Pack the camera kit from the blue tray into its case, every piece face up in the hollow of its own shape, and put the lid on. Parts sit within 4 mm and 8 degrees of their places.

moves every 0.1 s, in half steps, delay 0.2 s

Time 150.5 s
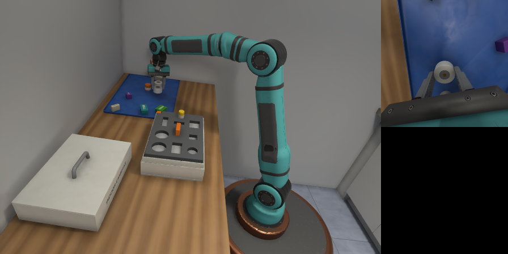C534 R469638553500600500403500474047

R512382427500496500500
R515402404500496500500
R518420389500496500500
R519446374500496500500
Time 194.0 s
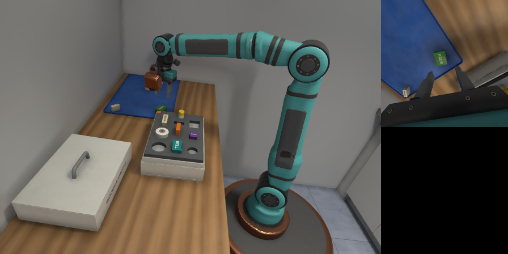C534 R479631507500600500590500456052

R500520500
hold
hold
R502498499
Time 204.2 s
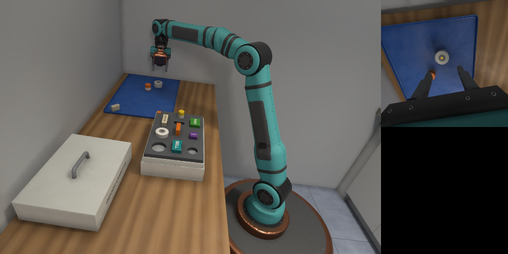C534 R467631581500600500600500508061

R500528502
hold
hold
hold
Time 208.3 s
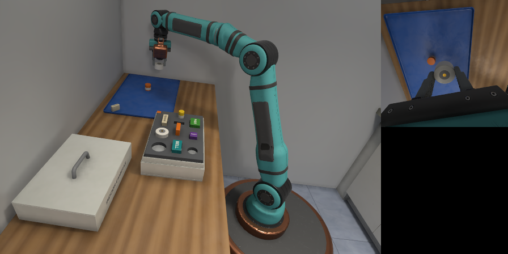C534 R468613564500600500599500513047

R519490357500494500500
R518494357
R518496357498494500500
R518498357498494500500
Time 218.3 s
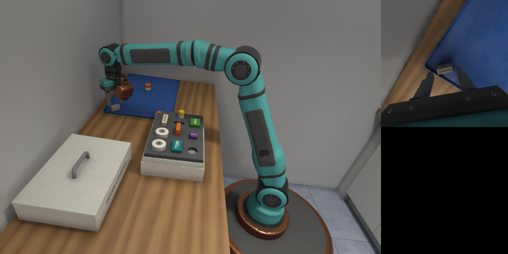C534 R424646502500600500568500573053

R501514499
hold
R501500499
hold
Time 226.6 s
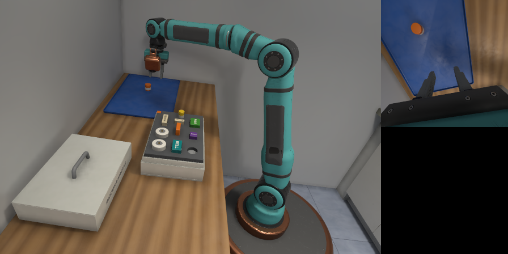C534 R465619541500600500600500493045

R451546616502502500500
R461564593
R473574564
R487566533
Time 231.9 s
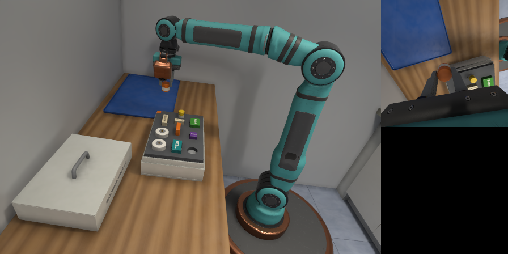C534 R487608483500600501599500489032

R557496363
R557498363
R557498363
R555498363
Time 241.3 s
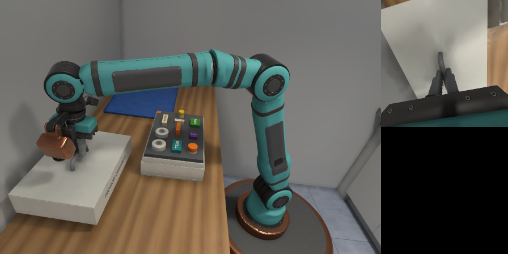C534 R430620387500600500600500491011

R547386534
R562398545500498500500
R577412554
R589432563500498500500
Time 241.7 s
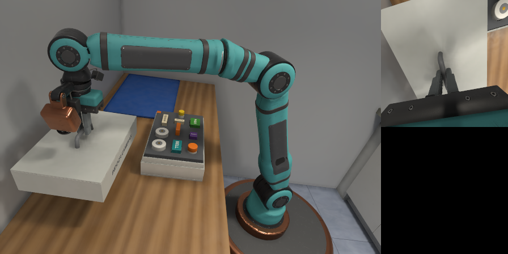C534 R437601392500600500600500492011

R598452571
R604470575500498500500
R606482577
R605490577500498500500
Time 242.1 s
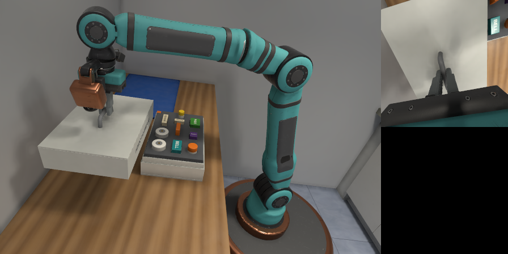C534 R452593403500600500600500493011

R605494577
R607496575502498500500
R607496576502498500500
R607498576
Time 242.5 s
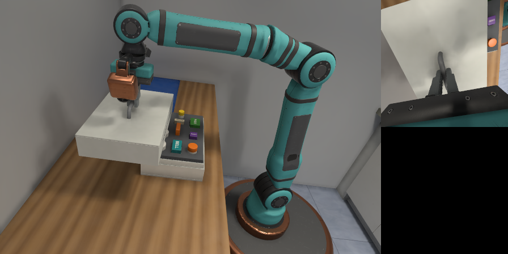C534 R469592415500600500600500494011

R606500576500498500500
R606504577
R604508575500498500500
R595516568
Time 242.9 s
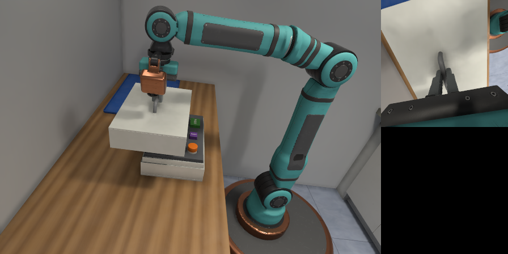C534 R486592428500600500600500496011

R580524557
R556530538
R529530521
R510520508
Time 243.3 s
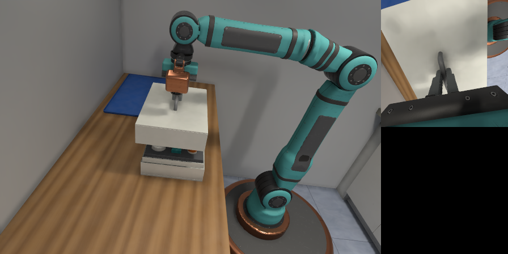C534 R500597438500600500600500496011

hold
R504500500
hold
hold
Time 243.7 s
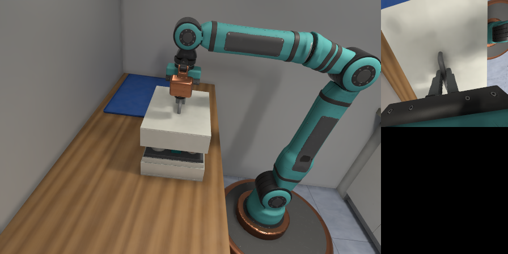C534 R501599439500600500600500496011

hold
hold
hold
R502498498
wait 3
R502506500
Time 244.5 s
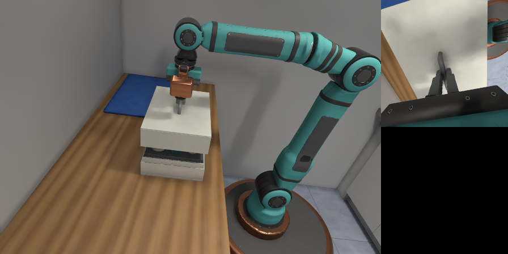C534 R501599438500600500600500496011

R502520500
R502540502
R502552502
R502548500
R504538500
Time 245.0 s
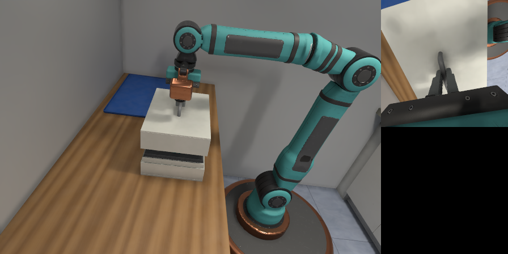C534 R501605439500600500600500496011

R502520500
hold
R502500500
hold
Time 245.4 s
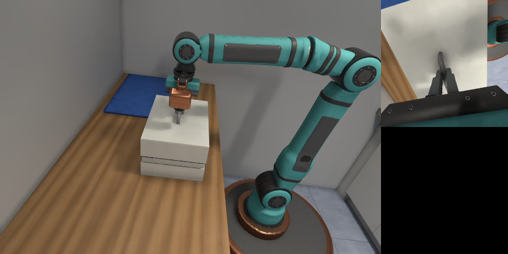C534 R501610438500600500600500496011

hold
R502498500
R502502500
R502506500
R502508500
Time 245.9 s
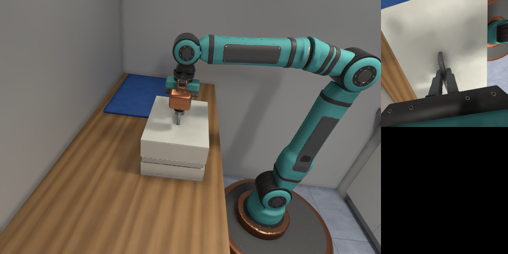C534 R501611438500600500600500496011

R502510500
R502510500
R502510500
R502510500
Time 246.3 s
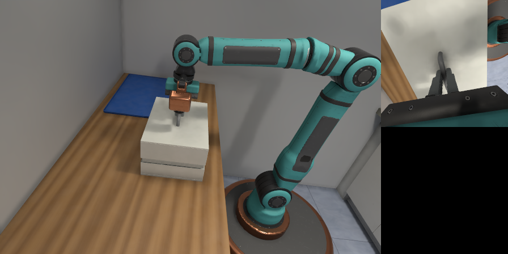C534 R501613438500600500600500496011

R502510500
R502510500
R502510500
R502510500
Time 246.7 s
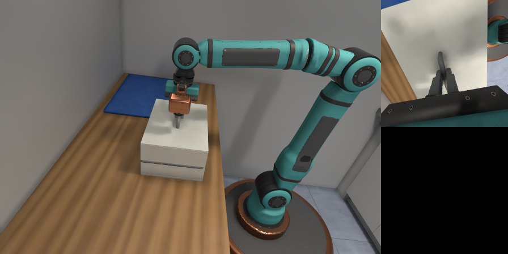C534 R501615438500600500600500496011

R502510500
hold
hold
hold
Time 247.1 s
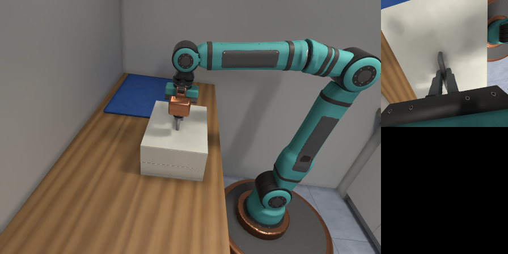C534 R501617438500600500600500496011

R502500500500500500533
hold
hold
hold
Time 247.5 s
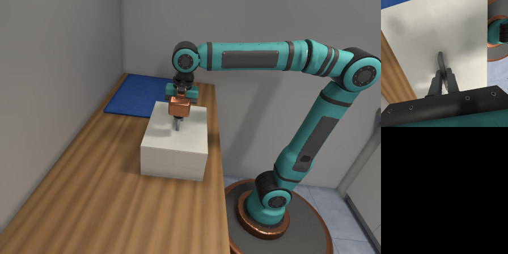C534 R501617438500600500600500496034

R502496500
R502484500
R502468500500500500536
R504440500
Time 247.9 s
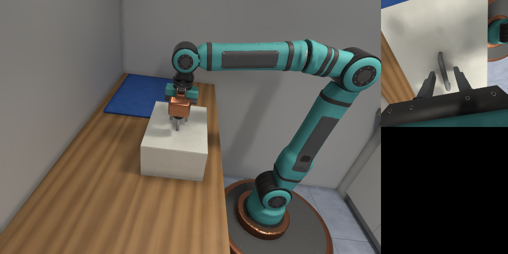C534 R501617438500600500600500496044

R508416500
R520402499
R532404499
R536424499
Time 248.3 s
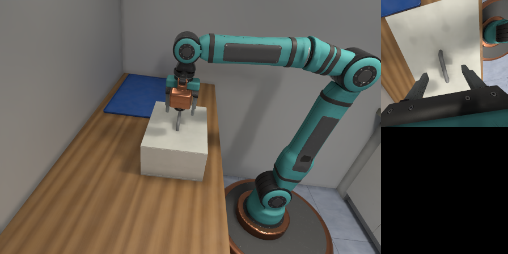C534 R502605438500600500600500496080

R532448499
R520472499
hold
hold
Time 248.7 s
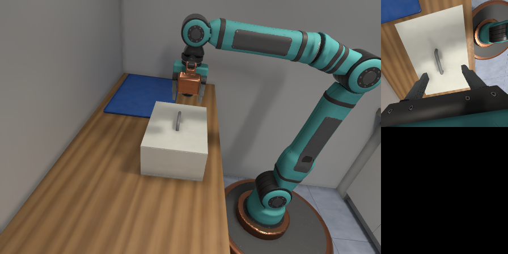C534 R507595438500600500600500496080

hold
hold
hold
hold
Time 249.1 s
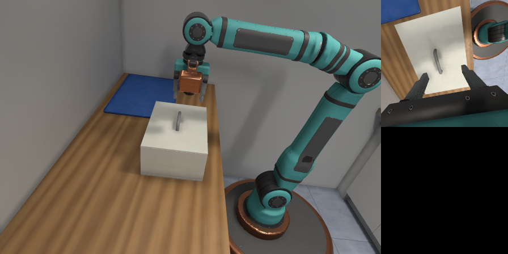C534 R507595438500600500600500496080

hold
hold
hold
hold
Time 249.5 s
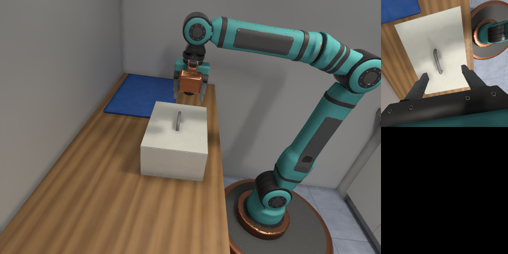C534 R507595438500600500600500496080

done
